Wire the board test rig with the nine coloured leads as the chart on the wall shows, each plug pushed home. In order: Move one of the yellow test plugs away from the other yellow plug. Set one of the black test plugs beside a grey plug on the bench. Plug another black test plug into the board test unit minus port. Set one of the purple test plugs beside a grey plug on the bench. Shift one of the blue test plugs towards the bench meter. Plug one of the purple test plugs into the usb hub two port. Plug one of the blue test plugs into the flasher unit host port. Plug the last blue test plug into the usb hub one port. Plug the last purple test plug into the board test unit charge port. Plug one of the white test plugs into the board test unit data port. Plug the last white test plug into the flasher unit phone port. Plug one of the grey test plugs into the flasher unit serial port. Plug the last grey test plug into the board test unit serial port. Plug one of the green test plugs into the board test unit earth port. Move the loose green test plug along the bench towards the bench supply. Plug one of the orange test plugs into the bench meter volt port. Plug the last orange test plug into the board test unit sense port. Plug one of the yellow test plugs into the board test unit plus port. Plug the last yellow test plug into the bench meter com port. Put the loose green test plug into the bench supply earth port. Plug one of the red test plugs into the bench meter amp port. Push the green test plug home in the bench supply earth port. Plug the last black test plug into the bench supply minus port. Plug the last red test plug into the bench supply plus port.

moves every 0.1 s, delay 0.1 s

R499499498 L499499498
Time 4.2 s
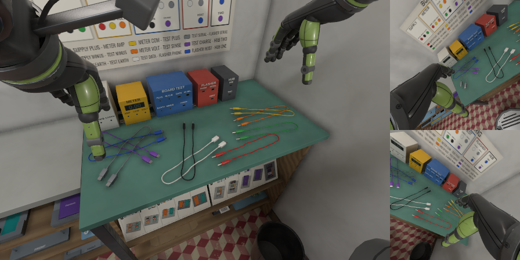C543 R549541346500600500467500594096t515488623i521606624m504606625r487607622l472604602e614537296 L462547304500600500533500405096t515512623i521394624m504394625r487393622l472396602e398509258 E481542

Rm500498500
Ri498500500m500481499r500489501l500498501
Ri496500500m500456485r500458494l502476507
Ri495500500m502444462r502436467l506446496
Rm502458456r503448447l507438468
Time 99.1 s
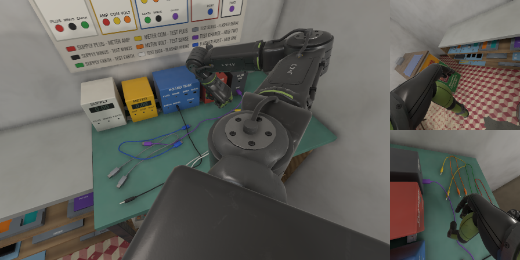C550 R519625393487596527594520473014t517526607i517567608m507543574r490540566l479539560e560551349 L397579185500600500592500461096t515512623i521394624m504394625r487393622l472396602e447553107 E433550

R454503475497525497500
R455503476496524495500
R457503476495524494500
R458503476494523493500
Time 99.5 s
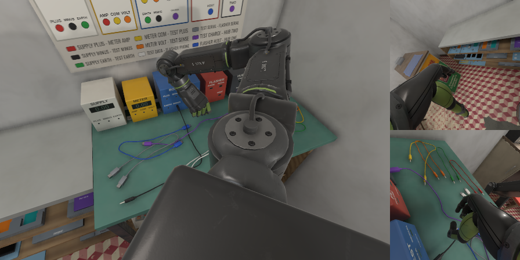C550 R499627382501597525578514439014t517526607i517567608m507543574r490540566l479539560e542554358 L397579185500600500592500461096t515512623i521394624m504394625r487393622l472396602e447553107 E433550

R459504477494522494500e453504509
R466510480495519496500
R474516485496515498500
R487517491498508500500
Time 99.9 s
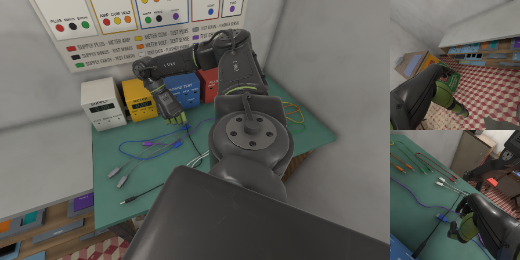C550 R483630371517598514555502416014t517526607i517567608m507543574r490540566l479539560e523556362 L397579185500600500592500461096t515512623i521394624m504394625r487393622l472396602e447553107 E433549

R497513497
R502507499500500501500
hold
hold
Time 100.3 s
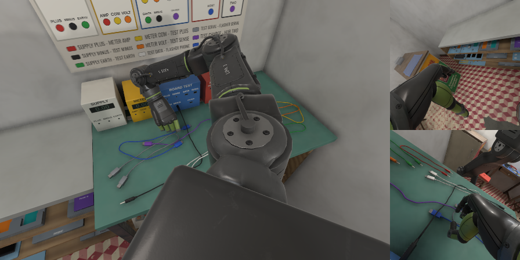C550 R479636369519598510548500412014t517526607i517567608m507543574r490540566l479539560e518559362 L397579185500600500592500461096t515512623i521394624m504394625r487393622l472396602e447553107 E433550

R500499500
hold
R501500500t500502500i500499500
R505506502t501505498i501495498m500500499r500500499l500500499
R509512504t500503500i500497500m500500501r500500501l500499500
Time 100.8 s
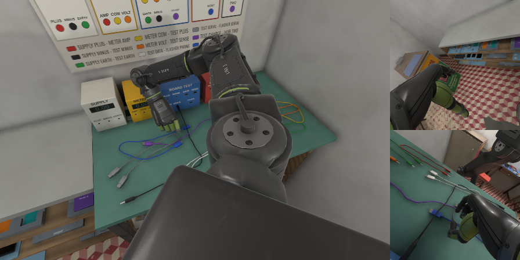C550 R479636369518598510548500413014t517527607i517567608m507543574r490540566l479539560e518559362 L397579185500600500592500461096t515512623i521394624m504394625r487393622l472396602e447553107 E433550

R510515504t501505498i501494498m500500499r500500499l500500499
R508515503t500500501i500500501m500500501r500500501l500500501
R504512502t500502499i501496499m500500499r500500499l500501499
R502508500t500498501i500502501m500500501r500500501l500500501
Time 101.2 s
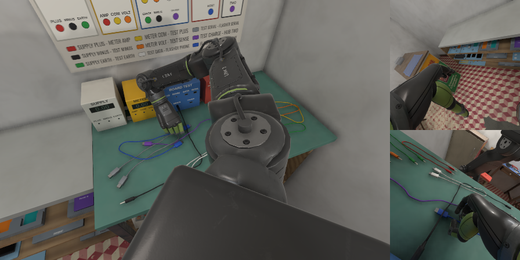C550 R483643371518598510548500412006t518532605i518562607m507543574r490540566l479539559e518561361 L397579185500600500592500461096t515512623i521394624m504394625r487393622l472396602e447553107 E433550

R501506499
R500505499t500498501
hold
Ri499502501l500500499
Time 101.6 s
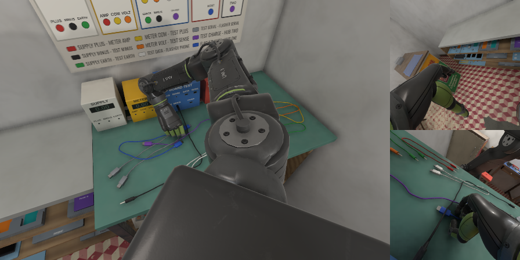C550 R483646371518598510548500412008t518531605i518563607m507543574r490540566l478539560e517562361 L397579185500600500592500461096t515512623i521394624m504394625r487393622l472396602e447553107 E433550

R501502500
Rt499498501
Rt499504501i500497501
Ri500496501
hold
Ri501495500
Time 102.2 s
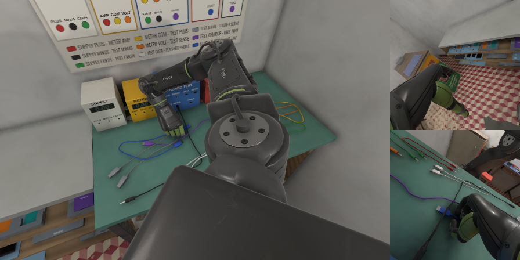C550 R483646371518598510548500413005t518532606i518562608m507543574r490540566l478539559e517562362 L397579185500600500592500461096t515512623i521394624m504394625r487393622l472396602e447553107 E433550

Rt500502500i501495500
Rt500502500
Rt500497501i500496501
Ri500496501
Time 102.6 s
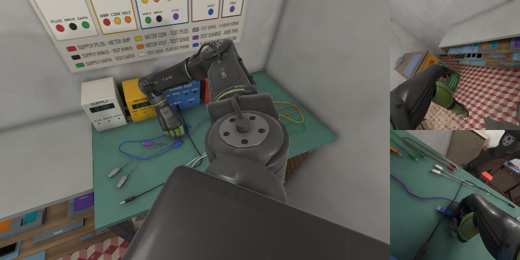C550 R483646371518598510548500412000t518535606i519556607m507543574r490540566l478539559e517562362 L397579185500600500592500461096t515512623i521394624m504394625r487393622l472396602e447553107 E433550

Ri500496501
Ri500496500
Ri500496500
Ri501496500
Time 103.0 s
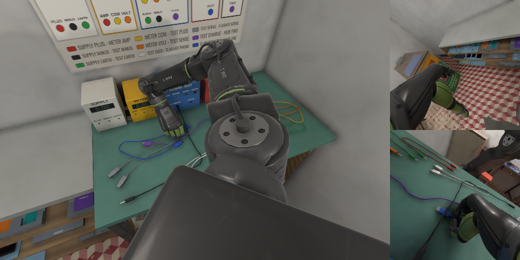C550 R483646371518598510548500413000t518533606i519552607m507543574r490540566l478539559e517562362 L397579185500600500592500461096t515512623i521394624m504394625r487393622l472396602e447553108 E433550

Rt500499501i500500501
Rt500505499i501497498m500500499r500500498l501500499
Rt500510497i501493495m500500497r500500497l501500497
Rt501512495i502490493
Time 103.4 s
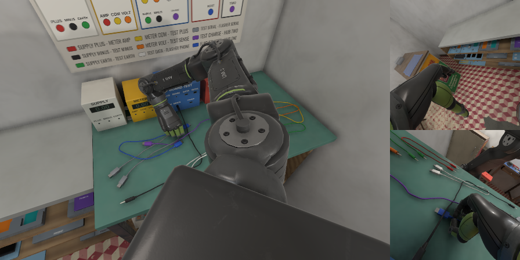C550 R483646371518598510548500413000t518534605i520549607m507543574r490540566l478539559e517562362 L397579185500600500592500461096t515512623i521394624m504394625r487393622l472396602e447553108 E433550

R501501500t501512495i502489493m500500497r500500497
R501499500m500500497r500500497l501501498
R500496499m500500497l501501498
R494494496t501512494i503488492m500500497r500500497l501501498
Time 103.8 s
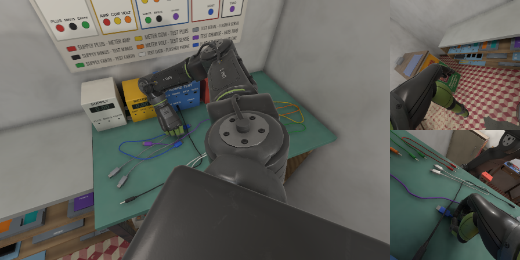C550 R483646371518598510548500413000t518536605i520549607m507543570r490540562l479539556e517562361 L397579185500600500592500461096t515512623i521394624m504394625r487393622l472396602e447553107 E433550

R488493492t500511495i502489493m500500497r500500497l500500498
R485491491t500507497i502492495m500500497l500500498
R485489491t500506498i501493496m500500497r500501497l500500498
R489488493t500506497m500500497l500501498
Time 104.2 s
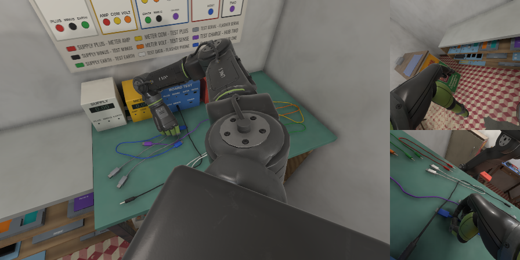C550 R479643369518598510548500412000t518536606i519549608m507544567r490540559l479540553e515562361 L397579185500600500592500461096t515512623i521394624m504394625r487393622l472396602e447553107 E433550

R495489496
Rt500507497i500493495m500501498r500501499
R501498500l500501499
Rm500501499r499501499
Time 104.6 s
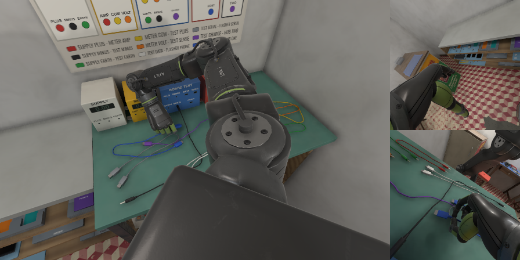C550 R475639367518598510549500413000t519536607i521549608m507544564r490541557l479541551e514561361 L397579185500600500592500461096t515512623i521394624m504394625r487393622l472396602e447553107 E433550

Rr499501499
Rr499502499
hold
R501499499
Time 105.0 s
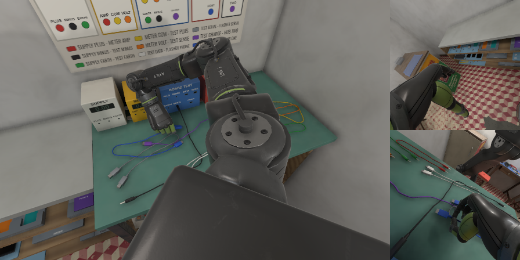C550 R475639367518598510548500413000t518536607i520549608m507545563r490542556l478542551e514561361 L397579185500600500592500461096t515512623i521394624m504394625r487393622l472396602e447553107 E433550

R502499499
hold
hold
hold
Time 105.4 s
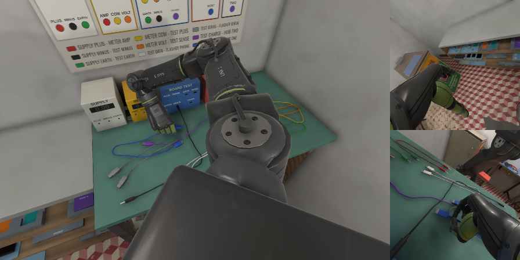C550 R476639367518598510548500413000t518536607i520549608m507545563r490543556l478542551e515561361 L397579185500600500592500461096t515512623i521394624m504394625r487393622l472396602e447553107 E433550

hold
R498499500500494500500
R496500500500486500500
R493501500500480500500
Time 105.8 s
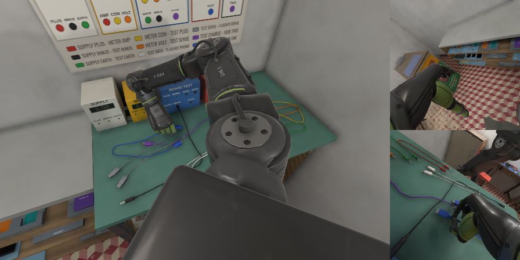C550 R475640367518598511552500414000t518536607i520549608m507545563r490543556l478542551e514561361 L397579185500600500592500461096t515512623i521394624m504394625r487393622l472396602e447553107 E433550

R491502501500476500500
R491502502500475500500e484498499
R492501501500475500500
R492501501500474500500
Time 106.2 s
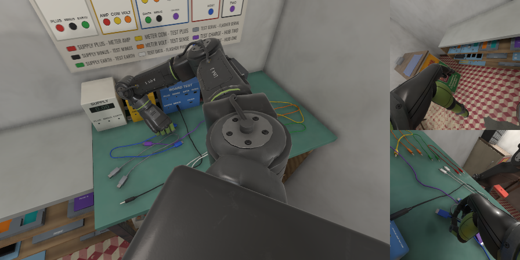C550 R471640368513598516578500437000t518536607i520549608m507545563r490543556l478542551e508560361 L397579185500600500592500461096t515512623i521394624m504394625r487393622l472396602e447553107 E433549

R493502502500475500500
R494506501500481500500
R496510500501487500500
R499510500501493500500
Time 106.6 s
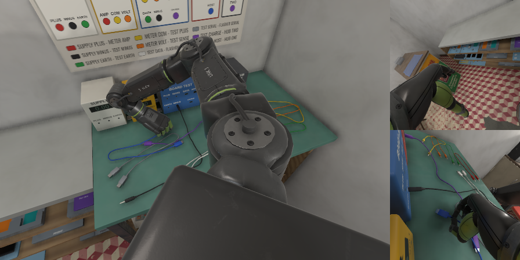C550 R468642369507598519595500468000t518536607i520549608m507545563r490543556l478542551e504560360 L397578185500600500592500461096t515512623i521394624m504394625r487393622l472396602e447553107 E433550

R500506500
hold
R501500500t500507496i501493494
Rt500509496i501491494
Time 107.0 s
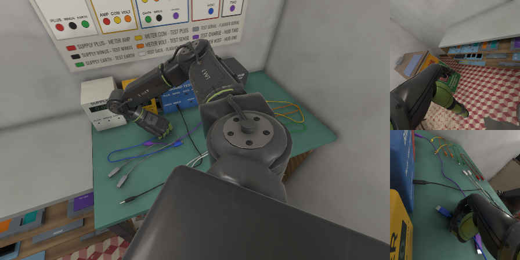C550 R467645369506598520597500474000t518536607i520549608m507545563r490543556l478542551e503561360 L397578185500600500592500461096t515512623i521394624m504394625r487393622l472396602e447553107 E433550

Rt500510495i501490493
Ri502490493
Rt501511494i502489492
Rt500506497i501495495m500500502r500499502l500499501
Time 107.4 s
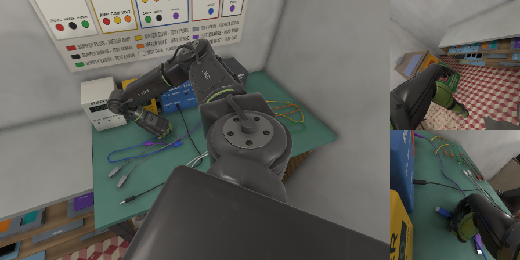C550 R467645369505598520597500474000t518536606i520549608m507545563r490543556l478542551e503562360 L397578185500600500592500461096t515512623i521394624m504394625r487393622l472396602e447553107 E433550

Rt499497499i499509499m500499505r500498506l501499503
Rt499491500i498519500m499499509l501497506
Rt499487501i498520501m499499506r500498507l500498505
Rt499489501i498515501m500500503l500499503
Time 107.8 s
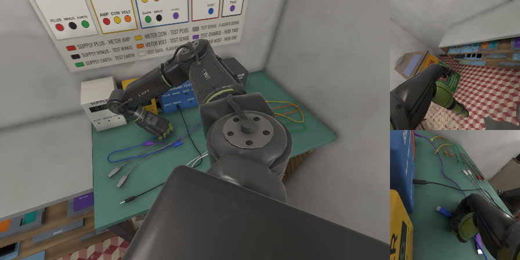C550 R467645369505598520597500474001t518534605i519557607m507544568r490541560l479540554e503562360 L397578185500600500592500461096t515512623i521394624m504394625r487393622l472396602e447553107 E433550

Rt499491501i499506500m500500504l500500502
Rt499494501i499503500r500500502l501500502
hold
R501496500i499500500l501500502
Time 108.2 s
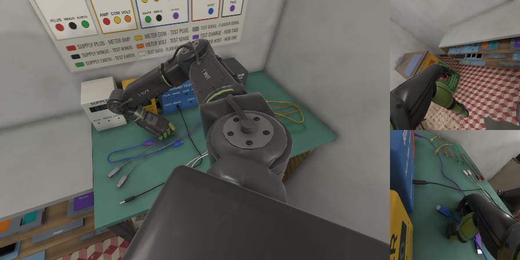C550 R467645369505598520597500474020t517522606i517571608m506543573r490540565l478539558e503562360 L397578185500600500592500461096t515512623i521394624m504394625r487393622l472396602e447553107 E433550

R500490500t500504499i501495498m500500499r500500499l500501500
R500481499t501510497i502490497m500500497r500500497l500501498
R501473498t501514496i502488496l501500497
R501469496t500499501i499503502m500500501r500500501l500500501
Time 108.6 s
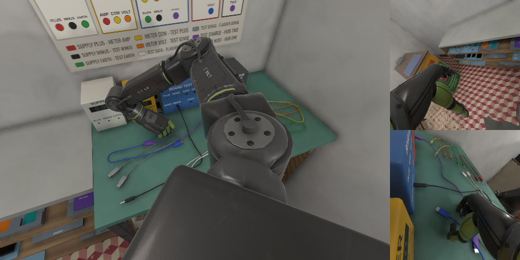C550 R467641369505598520597500474015t517525606i518567606m506543573r490540565l478540558e504560360 L397578185500600500592500461096t515512623i521394624m504394625r487393622l472396602e447553107 E433550

R499468493
R498474492l500500502
R498483492l500500501
R499491495
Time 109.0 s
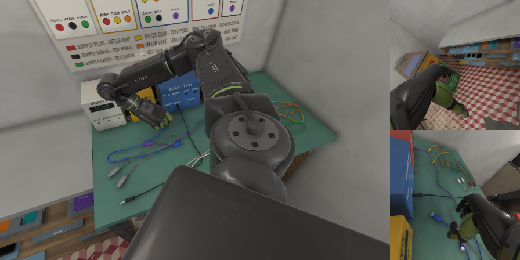C550 R466628366505598520597500474016t517525606i517569608m506543574r490540566l478539559e507555361 L397578185500600500592500461096t515512623i521394624m504394625r487393622l472396602e447553107 E433550

hold
hold
hold
R501509505507504498500t500501499i500498499l501500500
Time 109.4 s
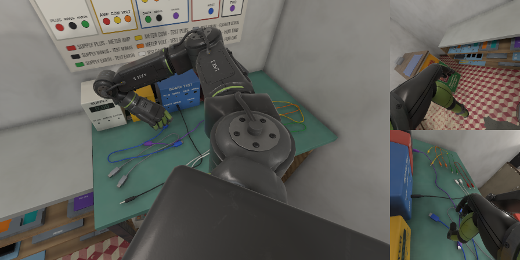C550 R466626365506598520597500474018t517524606i517570608m506543574r490540566l478539559e508555361 L397578185500600500592500461096t515512623i521394624m504394625r487393622l472396602e447553107 E433550

R502517510513508496500t501505499i501494498m500500499r500500499l501500499
R501521511515509495500t500502499i500498499m500501500r500501500l501500500
R501520510514508495500t501507498i501494498m500500498r500501498l500500499e480507495
R501512505508505497500t500500501i500499500m500500501r500500501l500500501
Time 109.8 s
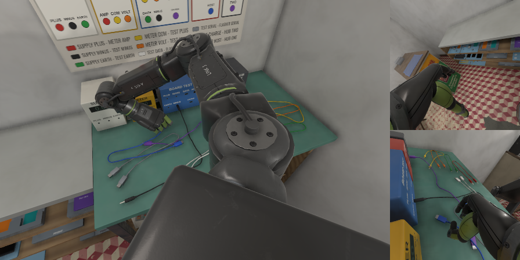C550 R466634370515592537593500463013t517527605i517566607m506544573r490540565l479539559e502558360 L397578185500600500592500461096t515512623i521394624m504394625r487393622l472396602e447553107 E433550

R501503501t500504499i501495499m500500498r500500498l500500499
Rt500497502i500503502m500500502r500500501l500500501
Rt500498501m500500501r500500501
Ri499504501
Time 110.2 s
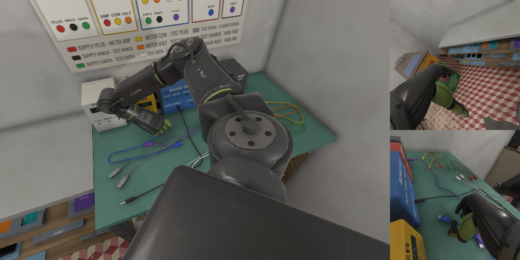C550 R467637371517590540592500460010t517529606i518564607m506543573r490540565l479539559e499560359 L397579185500600500592500461096t515512623i521394624m504394625r487393622l472396602e448553107 E433550

hold
R500499500
R500499500
hold
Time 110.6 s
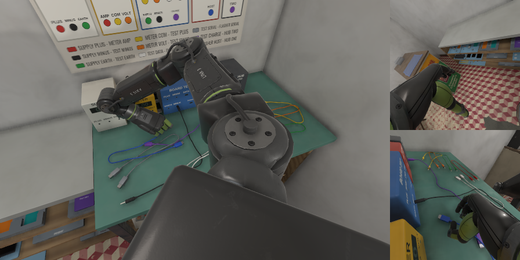C550 R467637371517590540592500461013t517527606i517567607m506543574r490540566l478539559e499560359 L397579185500600500592500461096t515512623i521394624m504394625r487393622l472396602e448553107 E433550

hold
R504506504
R506514509500499500500
R506516510
R505515508
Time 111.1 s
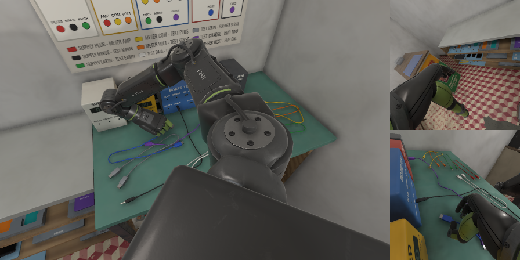C550 R468640373517590540592500461013t517527606i517567607m506543574r490540566l478539559e499561359 L397579185500600500592500461096t515512623i521394624m504394625r487393622l472396602e448553107 E433550

R504512505
R503510502
R502507501
R501505501
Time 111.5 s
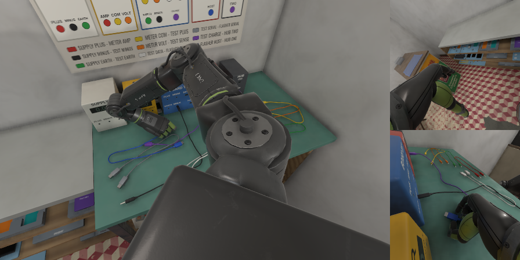C550 R469646376517590540592500461013t517527606i517567607m506543574r490540566l478539559e498564358 L397579185500600500592500461096t515512623i521394624m504394625r487393622l472396602e448553107 E433550

hold
hold
Rt499499501i500500501
hold
Rt499504501i500496501
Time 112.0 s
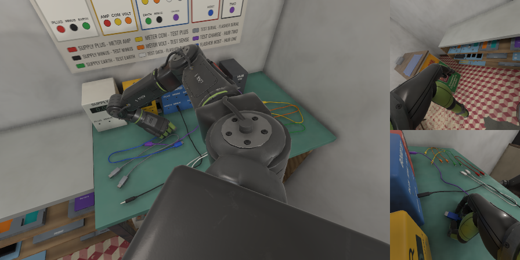C550 R469646376517590540592500461013t518528605i518567607m506543574r490540566l478539559e498564359 L397580185500600500592500461096t515512623i521394624m504394625r487393622l472396602e447553108 E433550

hold
R502504501i500496501
Ri500495500
Rt499502500
Rt499502500i500495500
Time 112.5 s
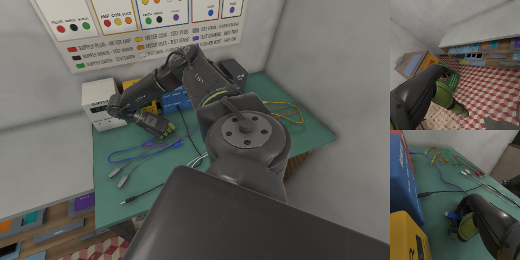C550 R469646376517590540592500461008t518530606i518563607m506543574r490540566l478539559e498564359 L397580185500600500592500461096t515512623i521394624m504394625r487393622l472396602e447553108 E433550

Rt499497501i500496501
Rt499497501i500496501
Rt499499501i500501501
Rt500508497i501494497m500500499r500500498l501500499
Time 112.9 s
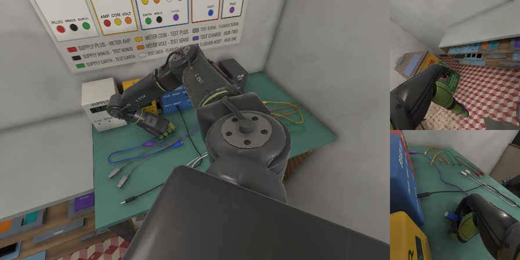C550 R469646376517590540592500461007t518529606i518559607m506543574r490540566l478539559e498564359 L397579185500600500592500461096t515512623i521394624m504394625r487393622l472396602e447553108 E433550

Rt501516493i503488492m500500497r500500497l501500497
Rt502521490i504483489
Rm500500497r500500497
R503498500t501519491i501481488m500500497r500500497l500500498
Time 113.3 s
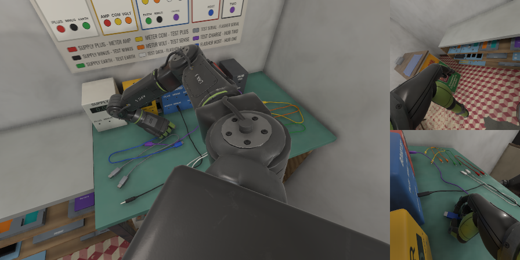C550 R469646376517590541592500461003t518533605i520559607m506543571r490540563l479539557e498564359 L397579185500600500592500461096t515512623i521394624m504394625r487393622l472396602e448553107 E433550

R504492499500499500500m500500497l501500498
R510475499500497500500t502518490i504482489m500500497r500500497l501501498
R517459499500494500500t501513493i503486491m500500497l500501498
R526454500500492500500t501509496i502490494m500500497r500501497l500500498
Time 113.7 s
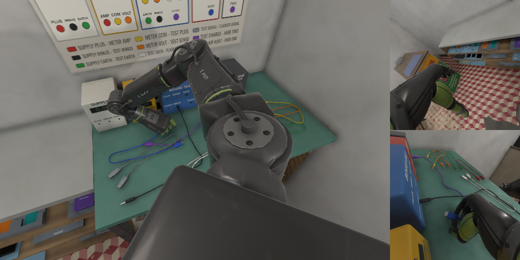C550 R472639376515590541594500465003t518533606i518559608m506543568r490540560l479540555e502562359 L397579185500600500592500461096t515512623i521394624m504394625r487393622l472396602e448553107 E433550

R534456502500490500500t501511494i502488492m500500497l500500498
R543468509500486499500t502513493i503486491m500500497r500501497l500501498
R549482516500483499500t502515492i504484490m500501498
R553492520501483499500t502517490i504482488r500501498l500501499
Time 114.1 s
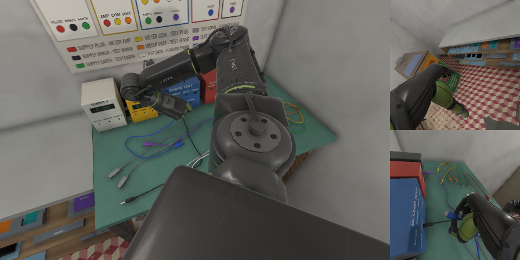C550 R487623379507590543599500483003t518533606i518559608m506544564r490541557l479541552e523554362 L397579185500600500592500461096t515512623i521394624m504394625r487393622l472396602e447553107 E433550

R554497521501483499500t502519489i505481487m500501499l500501499
R553500522500482499500r499502499e564506474
R552503523500482500500e562506469
R550508524501484500500e554503467
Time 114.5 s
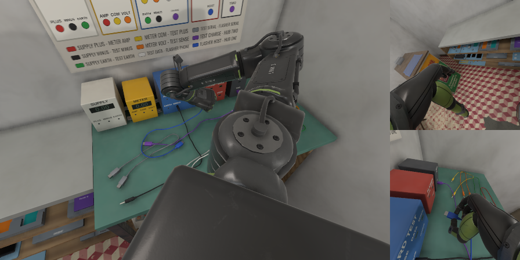C550 R510622389496590543599500510004t518533606i518559608m506545563r490543556l478542551e552554354 L397579185500600500592500461096t515512623i521394624m504394625r487393622l472396602e447552107 E433550

R547513526501485500500e542500469
R542518527501486499500
R535520526501488499500
R519522522501493500500
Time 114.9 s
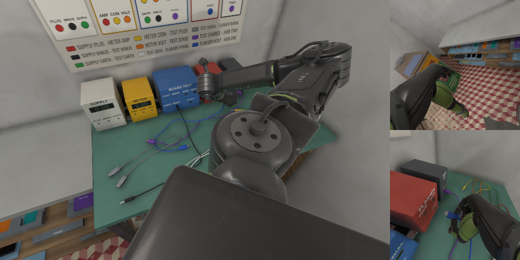C550 R529629401487590542595499532004t518533606i518559608m506545563r490543556l478542551e571554341 L397578185500600500592500461096t515512623i521394624m504394625r487393622l472396602e446553107 E433550

R505522517500497500500
R497517513
R496510508
R498504503t502517490i504482487
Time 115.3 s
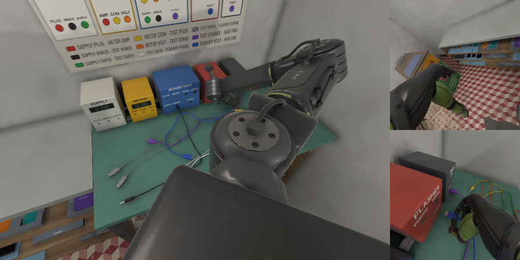C550 R532637408485590541593499537004t518533606i518559608m506545563r490543556l478542551e569553343 L397578185500600500592500461096t515512623i521394624m504394625r487393622l472396602e447553107 E433550

Rt501513493i503486490m500501499
R500499499t500508496i502490494r500501499l500500499
hold
hold
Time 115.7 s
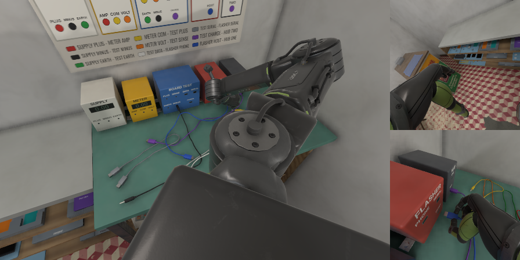C550 R532638408485590541593499537004t518533606i519559608m506546562r490543555l478542550e568554344 L397578185500600500592500461096t515512623i521394624m504394625r487393622l472396602e447553107 E433550

Rm500500501l501500501
R498500499
hold
hold
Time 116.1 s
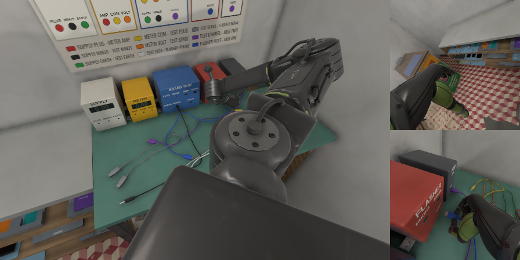C550 R531638408485590541593499537004t518533606i518559608m506546562r490544555l478542551e567554344 L397578185500600500592500461096t515512623i521394624m504394625r487393622l472396602e447553107 E433550

hold
R500498503498500503500
R499497506496500505500
R498497507497500503500
R497498506
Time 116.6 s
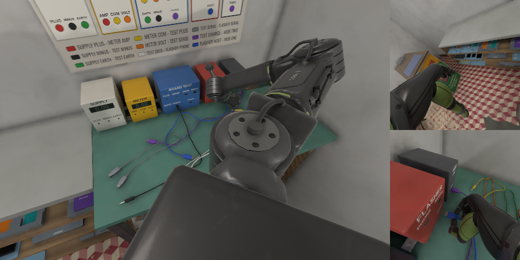C550 R531638409481590538593504537004t518533606i518559608m506546563r490544555l478542551e568554343 L397578185500600500592500461096t515512623i521394624m504394625r487393622l472396602e447553107 E433550

R497499503
hold
hold
R500499500
